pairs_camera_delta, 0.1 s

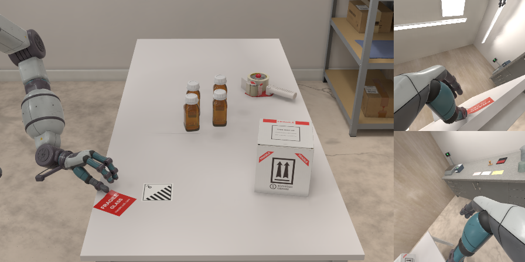R -378 26 925, 60 17 78, 52 66 -55, 119, tips 21 -14 152, 30 130 154, 6 130 155. L -290 165 1744, 77 63 -11, -44 64 62, 36, tips 21 -27 154, 30 -84 155, 6 -84 155. Camera 1051, 0 -87 -49

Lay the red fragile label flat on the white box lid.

R: position x=+1 y=+2 z=+0 rotation rx=+0.0 ry=+0.0 rz=+0.1 thumb thumb_x=+0 thumb_y=+0 thumb_z=+0 | L: position x=+6 y=-2 z=-4 rotation rx=-0.5 ry=+0.5 rz=-0.9 grip=-12 thumb thumb_x=+2 thumb_y=-13 thumb_z=-2 index index_x=+0 index_y=+1 index_z=+0 middle middle_x=+0 middle_y=+1 middle_z=+0
